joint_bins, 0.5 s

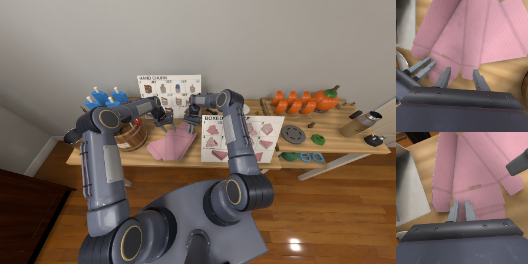R joints 10 76 11 53 -12 76 44, 539 -142 17, -41 34 -85, 64 77 0, 14. L joints -11 72 9 59 -15 61 11, 563 -14 73, -17 -22 -96, 21 95 -25, 53. Torso joints 558. Base. Camera 39 -24 779, 52 -18 -83, -33 -94 0

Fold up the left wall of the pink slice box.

128 128 128 128 128 128 128 32 117 135 107 149 103 84 157 138 128 128 128 128
